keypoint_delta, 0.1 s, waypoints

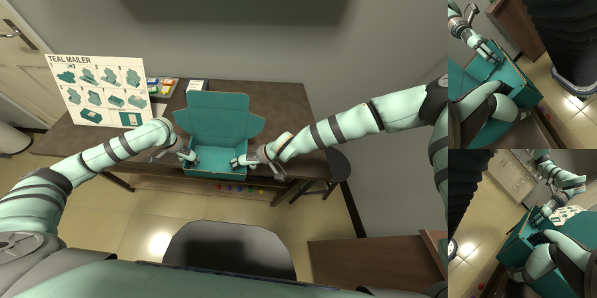R 66 534 249, -9 100 1, -98 -8 18, 44, tips 13 17 104, 18 73 105, 4 74 105. L -154 543 278, -25 97 2, -97 -25 5, 4, tips 13 -37 103, 16 -53 102, 3 -55 103. Base. Head 6 50. Camera 559, -1 84 54, 100 1 0

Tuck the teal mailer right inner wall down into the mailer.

R506498501495501501504501500t499503500i500499500m500501501 L501511501501500500492498500t504469480i500513496m500502499 B500500500
